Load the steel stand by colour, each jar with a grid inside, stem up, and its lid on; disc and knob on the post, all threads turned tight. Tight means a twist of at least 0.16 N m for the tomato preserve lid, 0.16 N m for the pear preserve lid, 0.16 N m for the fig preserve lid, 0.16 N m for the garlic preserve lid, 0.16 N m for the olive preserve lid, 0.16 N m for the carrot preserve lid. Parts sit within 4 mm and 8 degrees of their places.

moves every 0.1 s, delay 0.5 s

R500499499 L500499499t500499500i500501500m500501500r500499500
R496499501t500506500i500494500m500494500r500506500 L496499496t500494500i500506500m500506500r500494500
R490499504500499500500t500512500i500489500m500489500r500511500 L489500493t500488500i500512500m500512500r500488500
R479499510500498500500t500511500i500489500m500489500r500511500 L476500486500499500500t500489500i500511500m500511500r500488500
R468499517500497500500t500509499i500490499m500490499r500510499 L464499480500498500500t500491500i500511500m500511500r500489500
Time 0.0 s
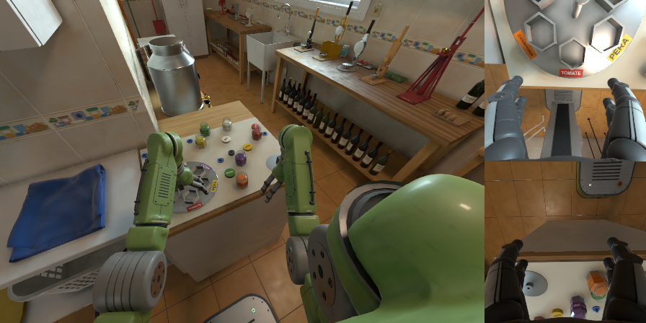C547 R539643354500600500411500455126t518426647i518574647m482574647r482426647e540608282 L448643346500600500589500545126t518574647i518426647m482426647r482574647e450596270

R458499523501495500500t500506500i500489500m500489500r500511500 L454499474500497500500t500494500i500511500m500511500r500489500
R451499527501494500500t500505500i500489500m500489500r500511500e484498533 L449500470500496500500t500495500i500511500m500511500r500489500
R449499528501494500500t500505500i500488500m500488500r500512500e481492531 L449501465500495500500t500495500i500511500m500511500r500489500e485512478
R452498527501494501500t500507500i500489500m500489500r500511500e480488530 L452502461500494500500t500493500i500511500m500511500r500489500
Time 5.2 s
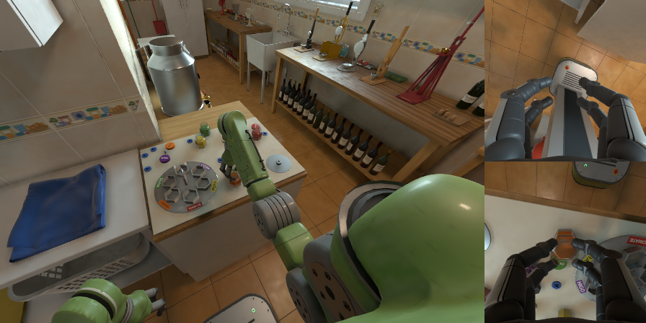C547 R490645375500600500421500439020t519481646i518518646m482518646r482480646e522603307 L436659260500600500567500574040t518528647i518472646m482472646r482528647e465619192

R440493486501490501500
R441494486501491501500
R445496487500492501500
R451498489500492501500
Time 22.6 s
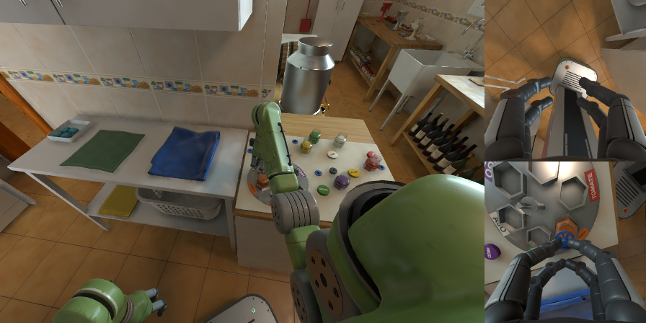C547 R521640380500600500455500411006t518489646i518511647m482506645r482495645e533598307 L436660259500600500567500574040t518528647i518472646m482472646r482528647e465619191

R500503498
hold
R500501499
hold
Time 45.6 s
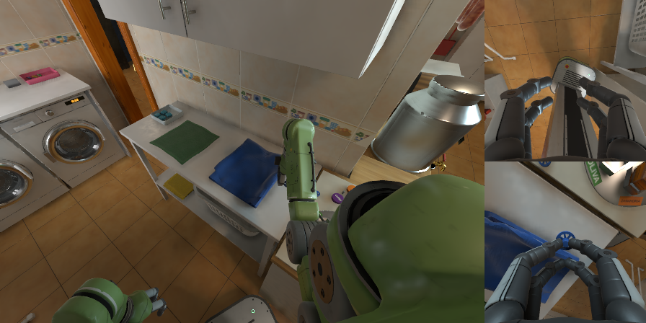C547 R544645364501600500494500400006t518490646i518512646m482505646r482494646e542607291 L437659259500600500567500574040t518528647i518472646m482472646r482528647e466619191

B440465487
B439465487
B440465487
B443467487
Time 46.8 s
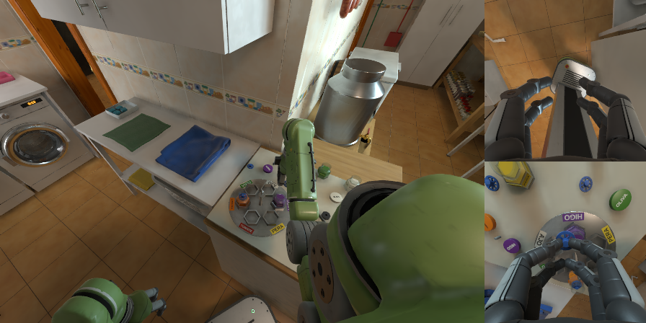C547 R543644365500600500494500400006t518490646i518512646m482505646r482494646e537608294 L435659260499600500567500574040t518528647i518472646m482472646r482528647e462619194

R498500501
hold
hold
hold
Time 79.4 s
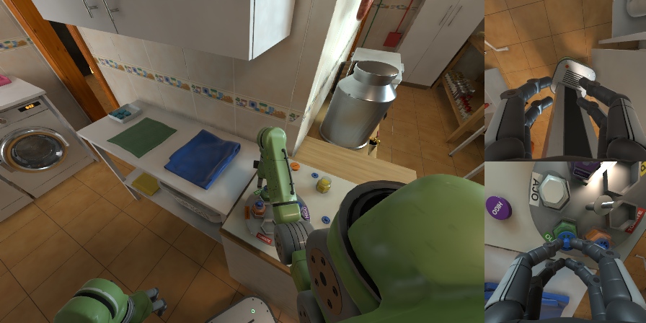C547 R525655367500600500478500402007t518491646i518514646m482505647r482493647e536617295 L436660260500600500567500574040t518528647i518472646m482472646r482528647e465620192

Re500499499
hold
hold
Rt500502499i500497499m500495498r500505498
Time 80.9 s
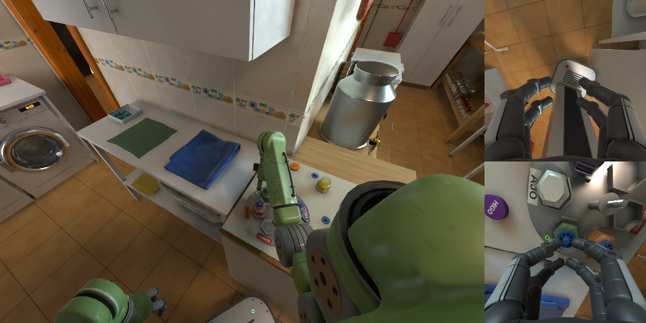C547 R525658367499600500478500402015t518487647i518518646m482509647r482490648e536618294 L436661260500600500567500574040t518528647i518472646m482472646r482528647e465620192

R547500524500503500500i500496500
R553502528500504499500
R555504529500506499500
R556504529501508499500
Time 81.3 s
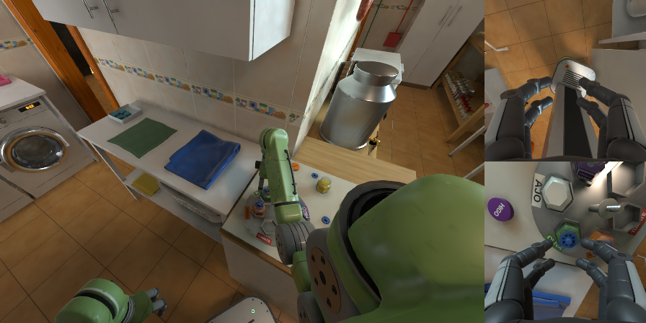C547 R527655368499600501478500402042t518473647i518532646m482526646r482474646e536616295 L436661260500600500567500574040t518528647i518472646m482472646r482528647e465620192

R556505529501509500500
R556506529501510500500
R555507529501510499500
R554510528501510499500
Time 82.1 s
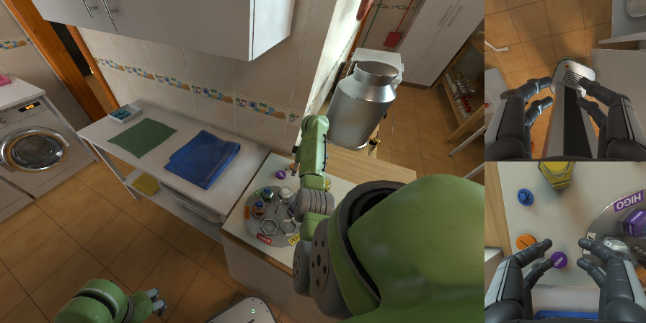C547 R569658391499600499462499408039t518473647i518528646m482527646r482472646e551610316 L436661260500600500567500574040t518528647i518472646m482472646r482528647e465620192

R507514504501504499500
R502511501
hold
hold
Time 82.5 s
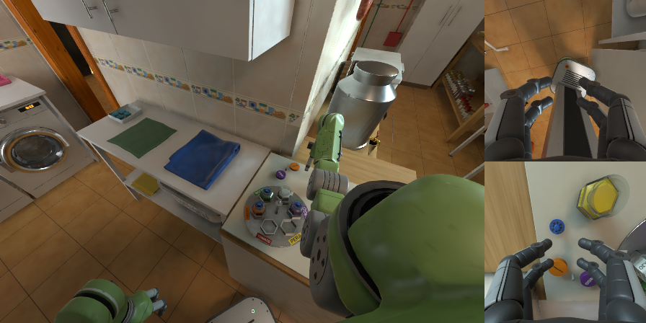C547 R588665401499600499451499413039t518473647i518528646m482527646r482472646e561604328 L436661259500600500567500574040t518528647i518472646m482472646r482528647e465620191

hold
hold
R499503498t500503500i500498500m500498500r500502500
R499508498t500505500i500496500m500495500r500505500
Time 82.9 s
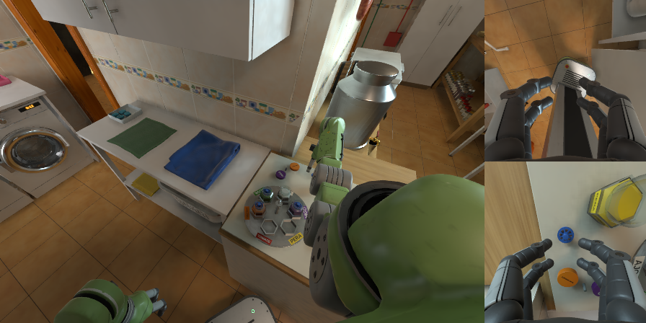C547 R592670403500600499447499415039t518473647i518528646m482527646r482472646e564603331 L436661259500600500567500574040t518528647i518472646m482472646r482528647e465620192

R499513498t500505500
R499514499t500505500i500496500m500495500r500505500
R500511499t500505500i500496500m500495500r500505500
R500506499t500505500i500496500m500495500r500505500
R500502498t500505500i500496500m500495500r500505500
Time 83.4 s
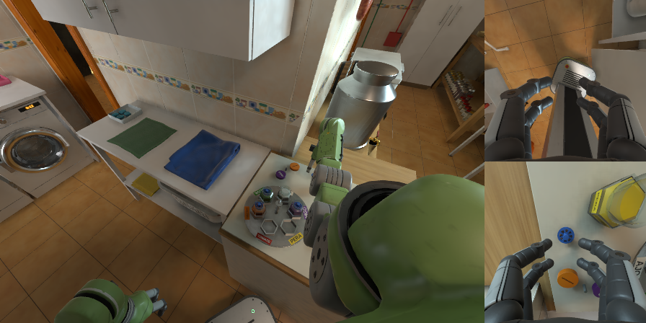C547 R592671403500600500447500415038t518473647i518528646m482527646r482472646e564603331 L436661259500600500567500574040t518528647i518472646m482472646r482528647e465620192

Rt500505500i500496500m500495500r500505500
Rt500505500i500496500m500495500r500505500
R499499499t500505500i500496500m500495500r500505500
Rt500505500i500496500m500495500r500505500
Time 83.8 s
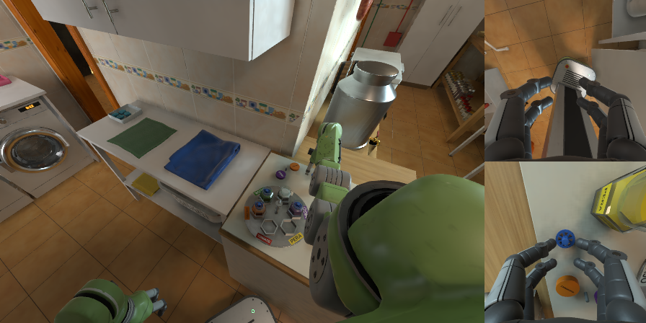C547 R591677403500600500447500415027t518480647i518523646m482521646r482478646e564604332 L436661259500600500567500574040t518528647i518472646m482472646r482528647e465620191

Rt500505500i500496500m500495500r500505500
Rt500503500i500499500m500495500r500505500
Rt500499500i500501500m500495500r500505500
Rm500495500r500505500
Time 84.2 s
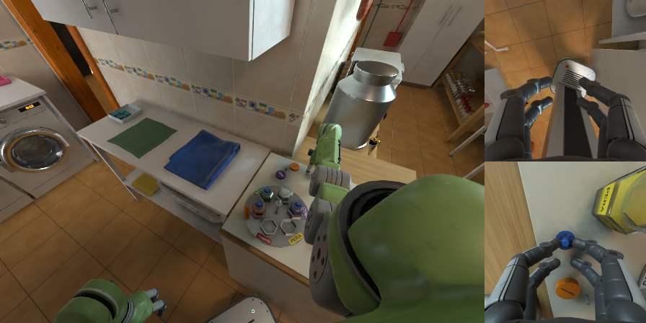C547 R591677403500600500447500415016t518486647i518518646m482515647r482484646e564604331 L436661259500600500567500574040t518528647i518472646m482472646r482528647e465620192

Rt500502499i500498499m500499499r500501499
Rt500508497i500491497m500493496r500507496
Rt500512495i500485494m500488493r500512493
Rt500512494i500483493m500485492r500515492
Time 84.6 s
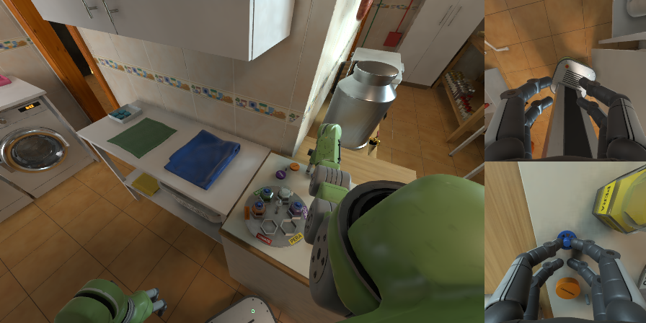C547 R591677403500600500447500415009t518491647i518516647m482509647r482490647e564604332 L436661259500600500567500574040t518528647i518472646m482472646r482528647e465620191

R499497498t500511495r500514493
R495492495
R489486490
R476480481501498500500
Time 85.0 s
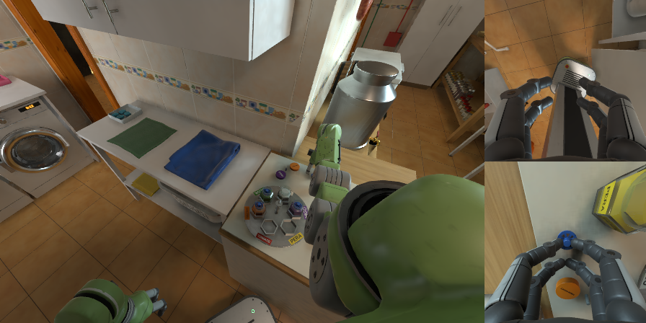C547 R591677403500600500447500415009t518491647i518516646m482506646r482493646e564604332 L436661259500600500567500574040t518528647i518472646m482472646r482528647e465620192

R464475471500496500500
R454472463500493500500
R449471460499490500500
R447472459499488501500
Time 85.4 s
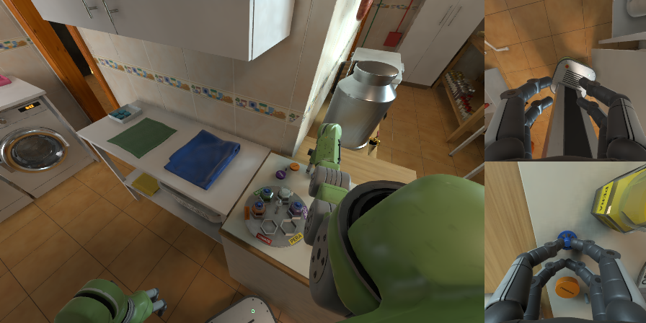C547 R591676403500600500447500415006t518493646i518515646m482505645r482494645e564605331 L436661259500600500567500574040t518528647i518472646m482472646r482528647e465620191

R448473459499486501500
R450476461498485501500
R453480463498486500500
R461486470499488500500
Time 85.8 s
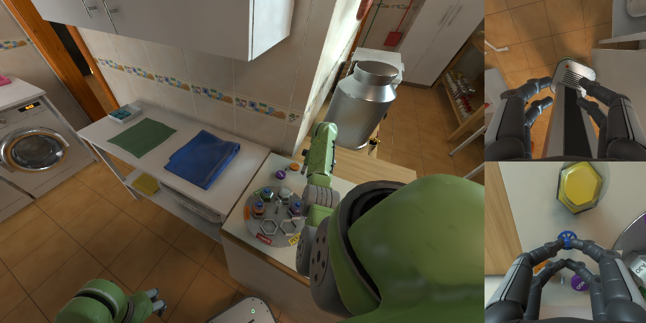C547 R578667393501600502451502413006t518493646i518515646m482505645r482494645e555614318 L436661259500600500567500574040t518528647i518472646m482472646r482528647e465620191

R472493478499490501500
R483501487498493501500
R492506494
R498505497499498500500
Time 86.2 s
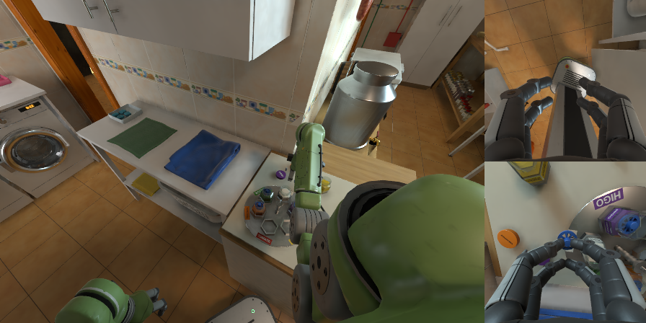C547 R557656377500600502468502405006t518493646i518515646m482505645r482494645e546616303 L436661260500600500567500574040t518528647i518472646m482472646r482528647e465620192

R500502499
hold
hold
R500499500
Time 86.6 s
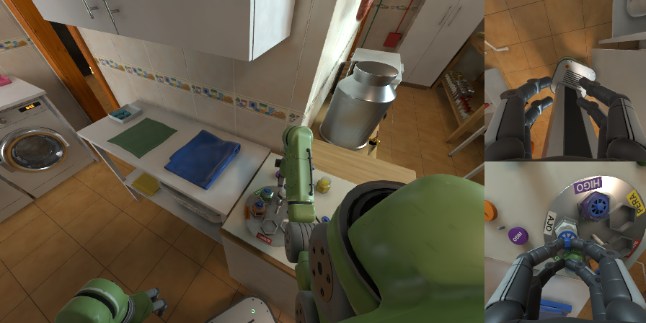C547 R545653367500600501482501402006t518493646i518515646m482505645r482494645e542615294 L436661260500600500567500574040t518528647i518472646m482472646r482528647e465620192

R500500501
R500502502
R500503502
R500505501
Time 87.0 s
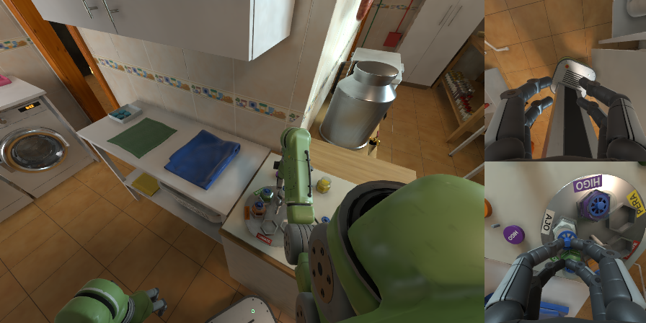C547 R544654367500600500484500401006t518493646i518515646m482505645r482494645e541616293 L436661260500600500567500574040t518528647i518472646m482472646r482528647e465620192

R500506500
R500507499
R500506499
R500505499
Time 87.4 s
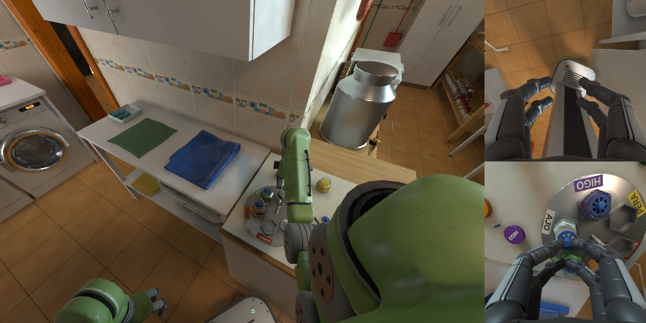C547 R544655367500600500484500401006t518493646i518515646m482505645r482494645e541616294 L436661260500600500567500574040t518528647i518472646m482472646r482528647e465620192

hold
R500501499
hold
hold
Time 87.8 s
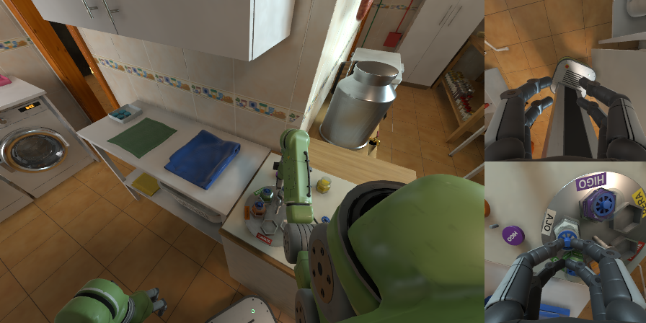C547 R544657368500600500484500401006t518493646i518515646m482505645r482494645e541617294 L436661260500600500567500574040t518528647i518472646m482472646r482528647e465620192

hold
R500498499t500505498i500491497m500493497r500507497
Rt500499500i500499500m500499500r500501500
Ri500501500m500501500r500499500
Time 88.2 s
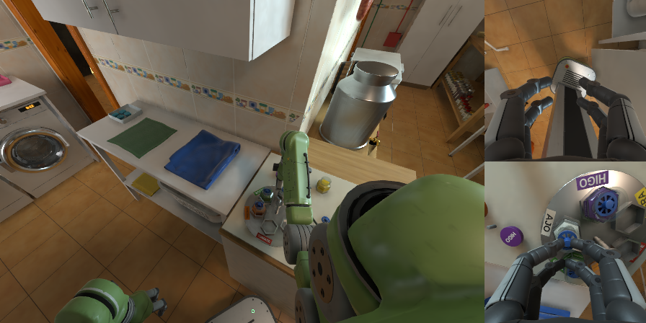C547 R544659368500600500484500401006t518493646i518515646m482505645r482494645e541618294 L436661260500600500567500574040t518528647i518472646m482472646r482528647e465620192

Rt500499500i500502500m500502500r500499500
Rt500499499i500502499m500502499r500498499
R500499499t500498500i500503500m500502500r500497500
R500497499t500490500i500508500m500511500r500490500
R500496500t500485500i500514500m500517501r500484501
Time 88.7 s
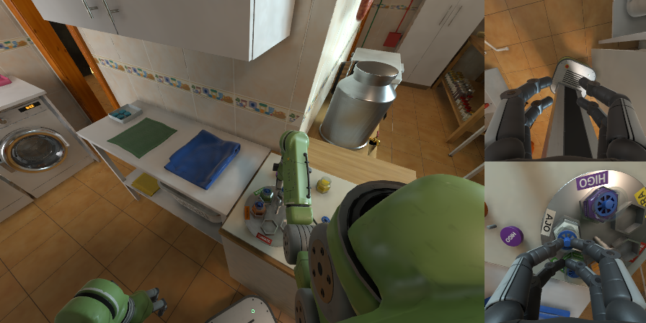C547 R544659368500600500484500401009t518491647i518516646m482506646r482493646e541618294 L436661260500600500567500574040t518528647i518472646m482472646r482528647e465620192

R501492503t500480500i500518500m500520501r500480501
R502489509t500481500i500519500m500520501r500480501
R504490524500497501500t500484500i500516500m500518500r500482500
R508495539500492501500t500491500i500509500m500512500
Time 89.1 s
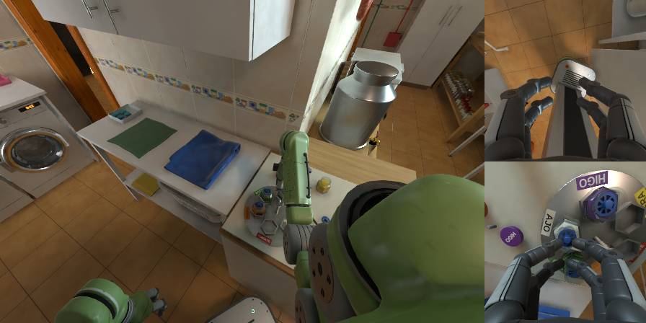C547 R544658368500600500484500401014t518489646i518519646m482509645r482490645e541618294 L436661260500600500567500574040t518528647i518472646m482472646r482528647e465620192

R511502552500483500500i500503500r500494500
R512510557501476500500i500498500
R510520552501469500500i500497500
R508528541502466500500i500496500
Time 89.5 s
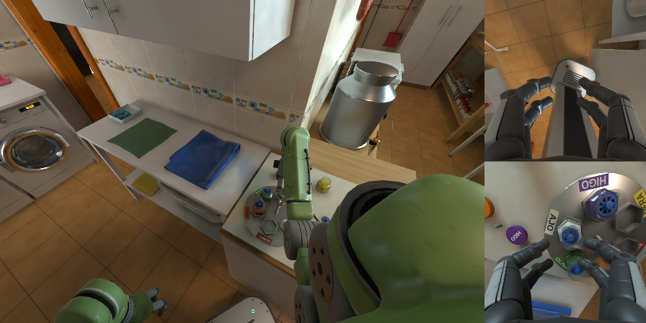C547 R545655371500600500484500401057t518466646i518539646m482531647r482469647e541616296 L436661260500600500567500574040t518528647i518472646m482472646r482528647e465620192

R505529524502467500500
R502526511503472500500
R501519502502480500500
R500513499502487500500
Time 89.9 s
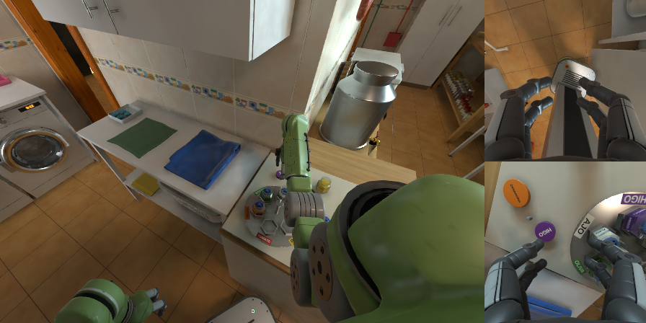C547 R549658391499600499510499401067t518460646i518544646m482540646r482460646e543611314 L436661260500600500567500574040t518528647i518472646m482472646r482528647e465620192

R500506499
R499503499501498500500
hold
hold
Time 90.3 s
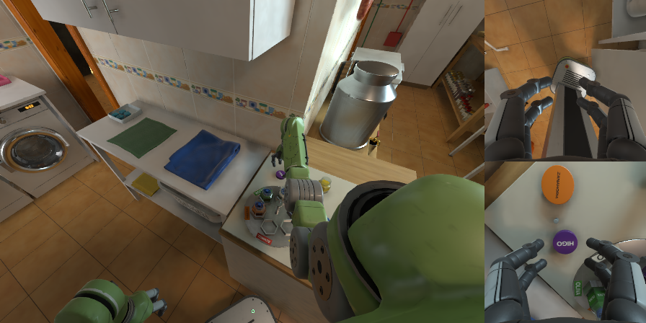C547 R551669401500600499551500414064t518460646i518541646m482540646r482460646e545609324 L436661259500600500567500574040t518528647i518472646m482472646r482528647e465620191

R500503499500500500500t500503500i500497500m500497500r500503500
R501507499t500505500i500495500m500495500r500505500
R501512498t500505500r500505500
R500514498t500505500i500495500m500495500r500505500
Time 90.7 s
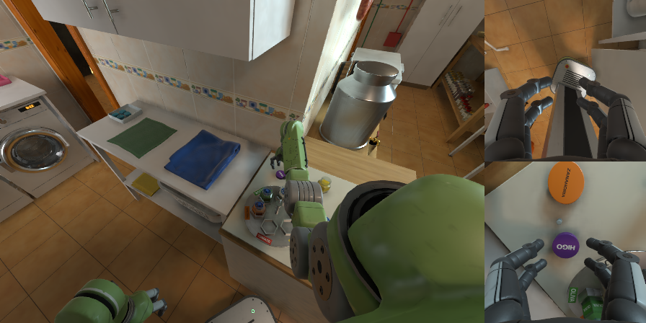C547 R551672401500600500558501418064t518460646i518541646m482540646r482460646e545610324 L436661260500600500567500574040t518528647i518472646m482472646r482528647e465620192

R499512498t500505500i500495500m500495500r500505500
R500507500t500505500i500495500m500495500r500505500
Rt500505500i500495500m500495500r500505500
R500501499t500505500i500495500m500495500r500505500
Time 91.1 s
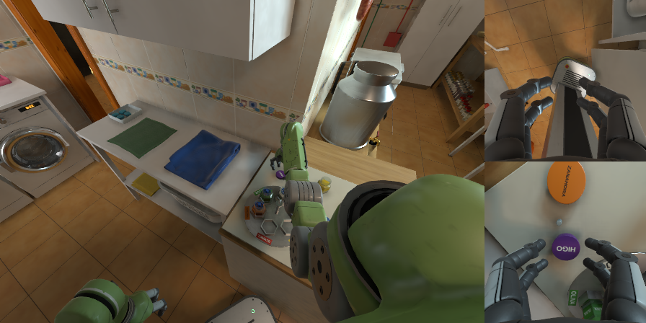C547 R551674401500600500558500418058t518463646i518537646m482537646r482463646e545611324 L436661260500600500567500574040t518528647i518472646m482472646r482528647e465620192

Rt500505500i500495500m500495500r500505500
R500501499500500500500t500505500i500495500m500495500r500505500
Rt500505500i500496500r500505500
Rt500502500i500501500m500495500r500505500
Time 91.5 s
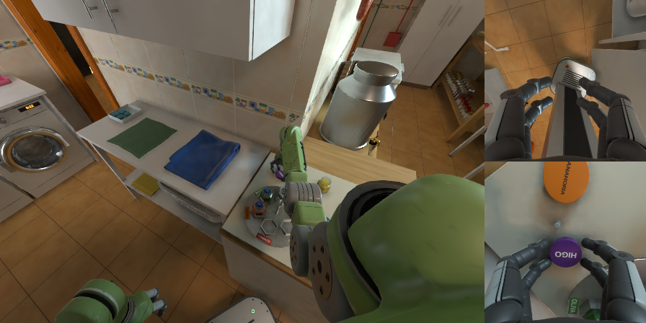C547 R551679401500600500558500418047t518469647i518533646m482533646r482468647e545612324 L436661260500600500567500574040t518528647i518472646m482472646r482528647e465620192

Rt500499500m500495500r500502500
Rt500508498i500487497m500488497r500511497
Rt500517494i500474492m500475492r500523492
R499500498t500524490i500466486m500466486r500533485
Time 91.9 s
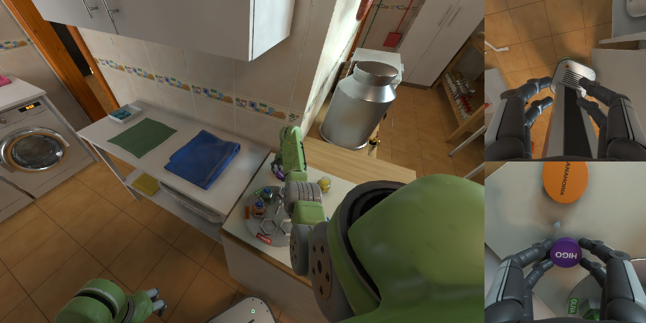C547 R551679401500600500558500418037t518475647i518528646m482531647r482473647e545612325 L436661260500600500567500574040t518528647i518472646m482472646r482528647e465620192

R495495497i500468487m500469488
R489489494
R475483489500498500500
R460481481500496500500r500531487
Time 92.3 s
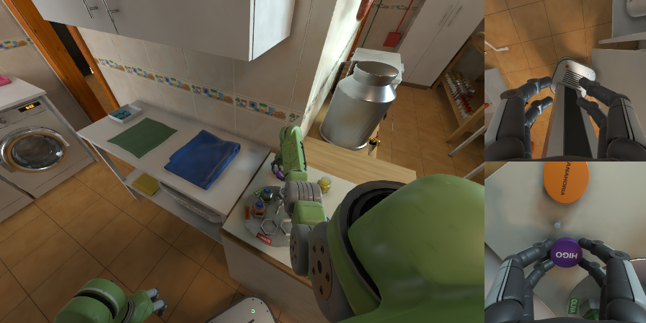C547 R551679401500600500558500418034t519477647i518527646m482528646r482475646e545612325 L436661260500600500567500574040t518528647i518472646m482472646r482528647e465620192

R449479476500494500500
R443478474500492500500
R440478474499489500500
R440479474499487500500
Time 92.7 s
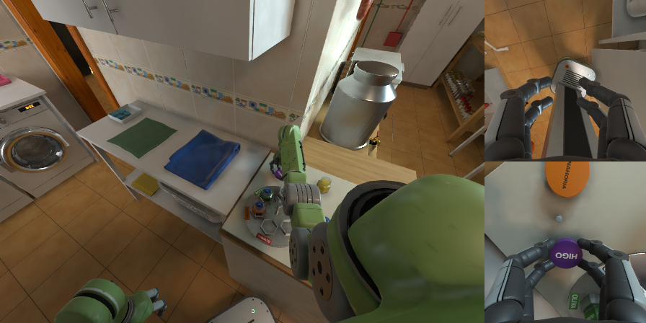C547 R548676400500600500558500419031t519479646i518526646m482526646r482477646e544612323 L436661259500600500567500574040t518528647i518472646m482472646r482528647e465620191

R440480473499485500500
R441480473499484500500
R443480474499484500500
R448482476500485501500
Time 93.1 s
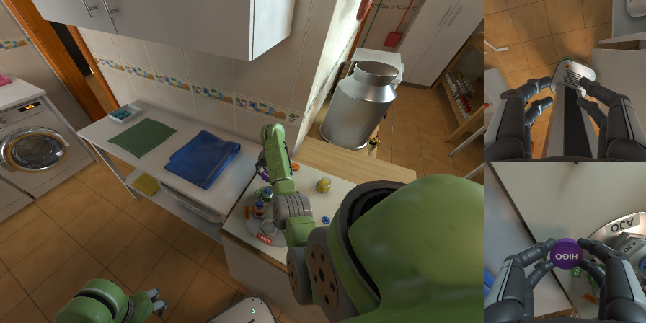C547 R527668391500600501566501425030t520479646i518525646m482526646r482477646e536615315 L436661260500600500567500574040t518528647i518472646m482472646r482528647e465620192

R458486481500488501500
R470489486499491501500
R481493491499494500500
R489495495500496500500
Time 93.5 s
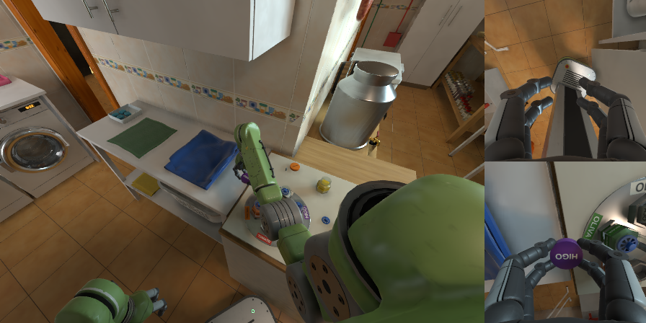C547 R503660380501600500580500440030t520479646i518525646m482526646r482477646e527613309 L436661260500600500567500574040t518528647i518472646m482472646r482528647e465620192

R495497497
hold
hold
R500499499
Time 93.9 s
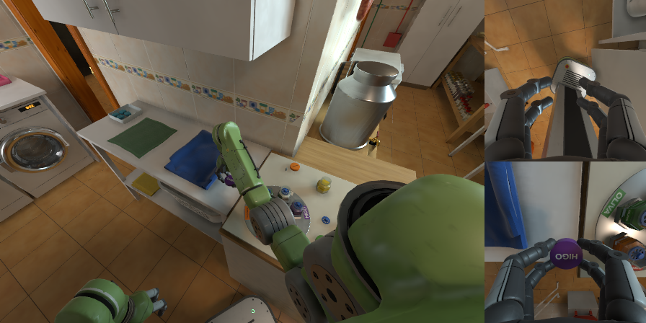C547 R487654373500600500589500454030t520479646i518525646m482526646r482477646e521610306 L436661260500600500567500574040t518528647i518472646m482472646r482528647e465620192

B500500499
Rt498520492i501469487m501469488r501530487 B497497490
B491492472
Ri501469487m501469488r501530487 B485487454
R506499498500500501500i501469487m501469488r501530487 B481484442
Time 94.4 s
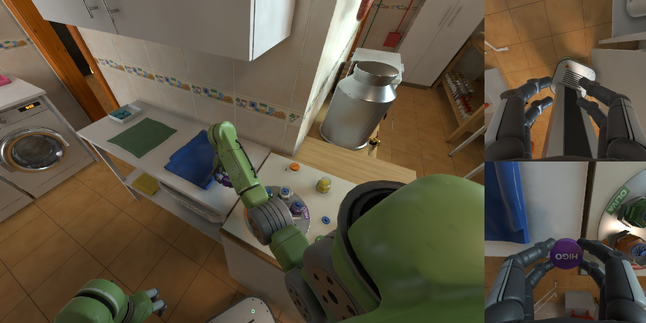C547 R485654372500600500590500456030t520479646i518525646m482526646r482477646e520609306 L436661260500600500567500574040t518528647i518472646m482472646r482528647e465620192

Ri501469487m501469487r501530487 B479483438
R503499499i501469487m501469487r501530487 B480484443
Ri501469487m501469488r501530487 B485488455
Ri501469487m501469488r501530487 B492493474
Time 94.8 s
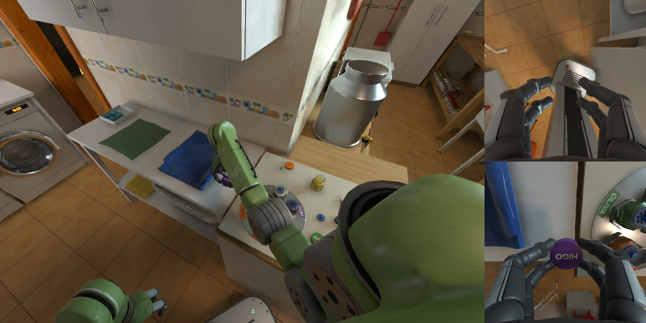C547 R486654372501600500590499456030t519479646i518525646m482526646r482477646e520609306 L437661259500600500567500574040t518528647i518472646m482472646r482528647e467620191

Ri501469487m501469488r501530487 B496496486
Ri501469487m502469488r501530487 B496494482
Ri502469487m502469488r502530488 B492488465
Ri502469487m502469488r502530488 B487482448
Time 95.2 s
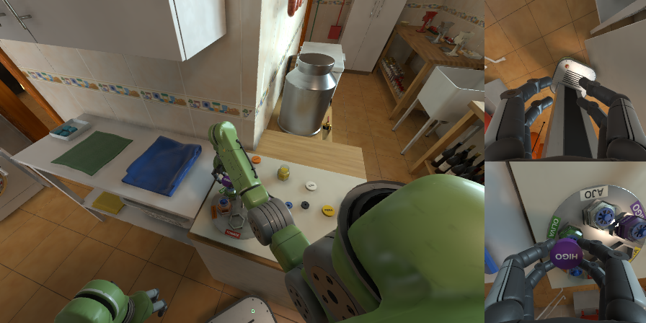C547 R484653372499600500590500456030t519479646i518525646m482526646r482477646e515609306 L435660259499600500567500574040t518528647i518472646m482472646r482528647e463620191

Ri502469487m502469488r502530487 B484478440
Ri502469487m502469488r502530487 B484478440
Ri502469487m502469488r502530487 B487481450
Ri502469487m502469488r502530487 B491488466
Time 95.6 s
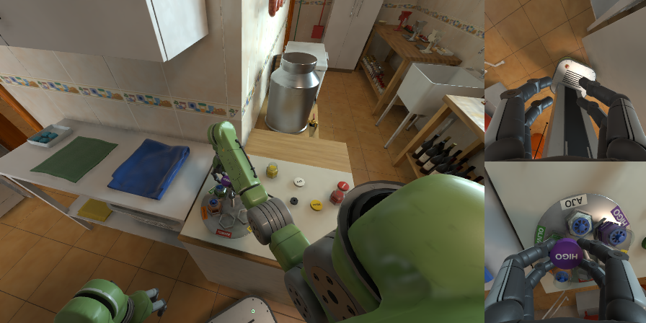C547 R485654372501600500590499456030t519479646i518525646m482526646r482477646e520609306 L437661260500600500567500574040t518528647i518472646m482472646r482528647e467620192

Ri502469487m502469488r502530487
Ri502469487m502469488r502530487
Ri502469487m502469488r502530487
Ri502469487m502469488r502530487
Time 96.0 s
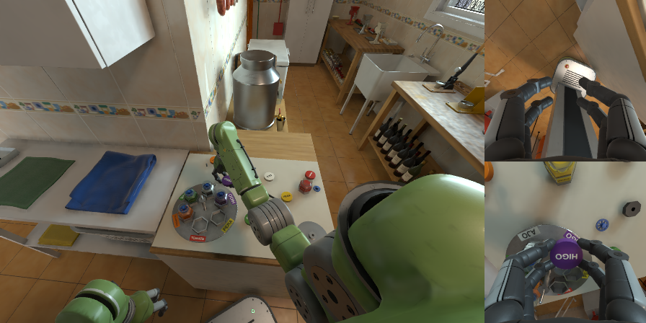C547 R484653372499600500590500456030t519479646i518525646m482526646r482477646e515609306 L436660259499600500567500574040t518528647i518472646m482472646r482528647e463620190

Ri502469487m502469488r502530487
Ri502469487m502469488r502530487
Ri502469487m502469488r502530487
Ri502469487m502469488r502530487
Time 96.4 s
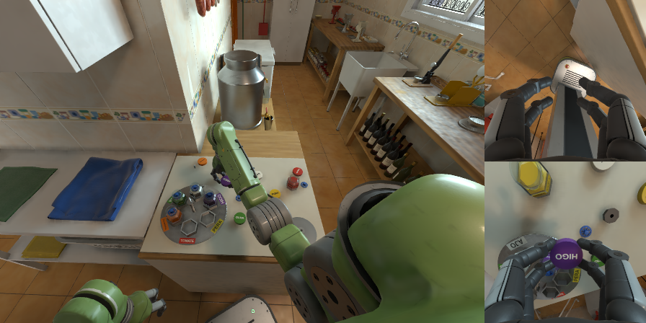C547 R484653372500600500590500456030t519479646i518525646m482526646r482477646e519609306 L435661260500600500567500574040t518528647i518472646m482472646r482528647e466620192

Ri502469487m502469488r502530487
Ri502469487m502469488r502530487
Ri502469487m502469488r502530487
R497499496500499500500i502469487m502469488r502530487
